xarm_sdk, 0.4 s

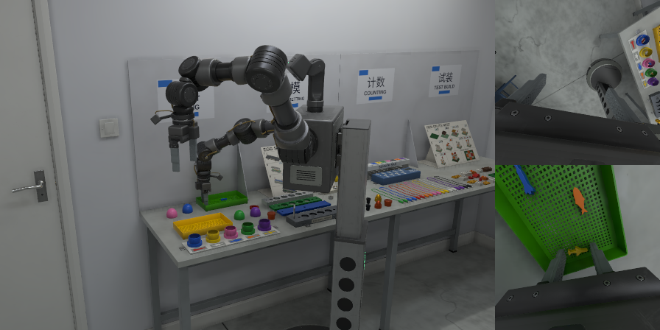R 656 -289 823, 0 0 -100, -59 80 0, 45. L 358 523 1287, 0 0 -100, 0 -100 0, 110. Base. Camera -229 1710 1660, 30 -91 -28, -95 -31 0
right.set_servo_cartesian([655.8, -289.0, 823.2, 179.8, 0.0, -143.6])
right.set_gripper_position(348)
left.set_servo_cartesian([357.7, 522.8, 1286.6, 180.0, 0.0, 0.0])
left.set_gripper_position(850)
base.move(0.0, 0.0, 0.0)

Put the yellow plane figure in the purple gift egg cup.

right.set_servo_cartesian([656.8, -288.4, 818.0, 179.9, 0.1, -143.5])
left.set_servo_cartesian([357.4, 522.8, 1286.7, 179.9, -0.1, 0.0])
